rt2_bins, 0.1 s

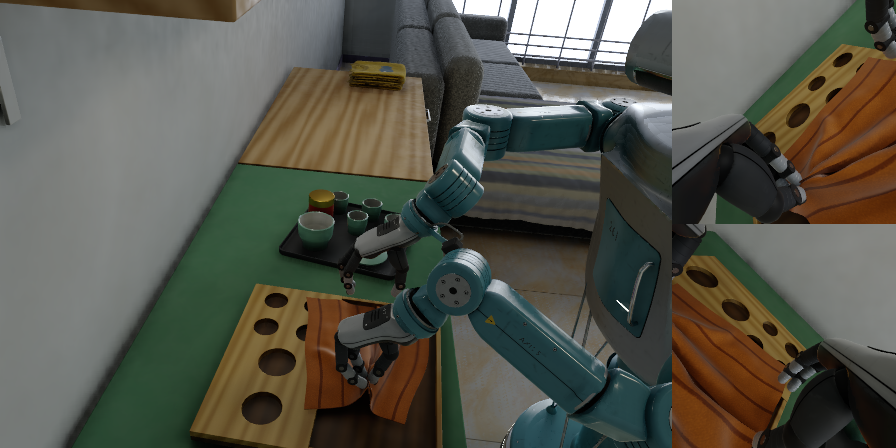R 634 80 81, 0 0 -100, 99 -14 0, 61, tips 15 9 124, 21 85 126, 4 85 125. L 667 266 69, 0 0 -100, -99 14 0, 0, tips 16 -29 123, 21 -44 123, 5 -43 124. Base. Camera 752 818 659, -5 -85 -52, -100 3 6

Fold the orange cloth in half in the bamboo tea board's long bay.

0 128 128 128 128 128 128 94 128 128 128 128 128 128 128 128 128 128 128 128 128 128 128 255 128 128 128 128 128 128 128 128 128 128 128 128
